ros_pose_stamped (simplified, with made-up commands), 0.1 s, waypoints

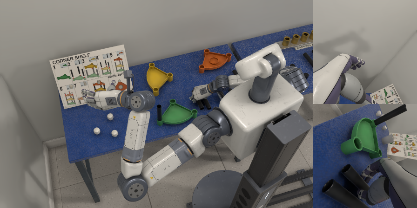R 486 -68 25, 38 -10 -92, 26 96 0, 19, tips 14 28 124, 24 62 126, 6 63 125, -10 40 64, -21 39 58. L 394 500 617, 89 -9 -45, -11 -99 -3, 96, tips 15 12 123, 21 -106 124, 4 -106 125, -13 -107 122, -28 -104 102. Base. Camera -434 703 1632, 51 -28 -81, -52 -86 -3
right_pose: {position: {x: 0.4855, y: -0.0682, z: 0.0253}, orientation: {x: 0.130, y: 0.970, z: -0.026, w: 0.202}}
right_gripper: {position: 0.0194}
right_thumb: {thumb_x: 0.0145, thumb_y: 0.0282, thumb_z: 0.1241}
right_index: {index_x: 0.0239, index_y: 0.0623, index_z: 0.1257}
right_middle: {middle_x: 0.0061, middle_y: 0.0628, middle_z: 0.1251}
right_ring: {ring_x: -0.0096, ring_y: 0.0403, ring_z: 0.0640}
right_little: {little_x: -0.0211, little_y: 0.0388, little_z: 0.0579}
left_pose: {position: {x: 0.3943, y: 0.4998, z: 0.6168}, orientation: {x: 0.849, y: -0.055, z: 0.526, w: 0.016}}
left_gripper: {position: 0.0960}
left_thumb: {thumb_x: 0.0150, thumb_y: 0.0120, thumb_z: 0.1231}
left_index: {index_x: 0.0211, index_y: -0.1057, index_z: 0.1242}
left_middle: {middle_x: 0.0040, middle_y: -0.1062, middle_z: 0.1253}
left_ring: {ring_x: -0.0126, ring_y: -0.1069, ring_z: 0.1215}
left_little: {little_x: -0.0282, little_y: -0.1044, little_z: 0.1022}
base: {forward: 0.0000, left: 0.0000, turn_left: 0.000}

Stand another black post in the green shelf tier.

right_pose: {position: {x: 0.4867, y: -0.0676, z: 0.0373}, orientation: {x: 0.130, y: 0.970, z: -0.026, w: 0.202}}
right_gripper: {position: 0.0054}
right_thumb: {thumb_x: 0.0176, thumb_y: 0.0501, thumb_z: 0.1173}
right_index: {index_x: 0.0217, index_y: 0.0505, index_z: 0.1220}
right_middle: {middle_x: 0.0059, middle_y: 0.0540, middle_z: 0.1215}
right_ring: {ring_x: -0.0097, ring_y: 0.0404, ring_z: 0.0630}
right_little: {little_x: -0.0209, little_y: 0.0387, little_z: 0.0579}
left_pose: {position: {x: 0.3945, y: 0.5001, z: 0.6163}, orientation: {x: 0.849, y: -0.055, z: 0.526, w: 0.016}}
base: {forward: -0.0002, left: -0.0006, turn_left: 0.000}
